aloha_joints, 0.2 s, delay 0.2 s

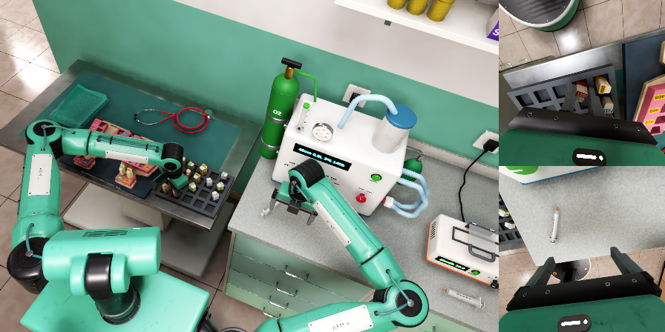R joints 105 55 -88 113 -77 99 -121, 512 -264 256, 0 0 -100, 0 -100 0, 110. L joints 88 40 -100 108 86 -80 -137, 545 157 50, -1 0 -100, 43 90 0, 22. Torso joints 529. Camera -79 -243 1248, 57 13 -81, 36 -93 11
[1.542, 0.690, -1.742, 1.877, 1.496, -1.399, -2.387, 0.20, 1.829, 0.965, -1.538, 1.980, -1.338, 1.735, -2.105, 1.00, 0.529]

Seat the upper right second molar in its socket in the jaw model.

[1.646, 0.751, -1.697, 1.886, 1.606, -1.482, -2.216, 0.16, 1.835, 0.963, -1.535, 1.976, -1.331, 1.741, -2.105, 1.00, 0.525]
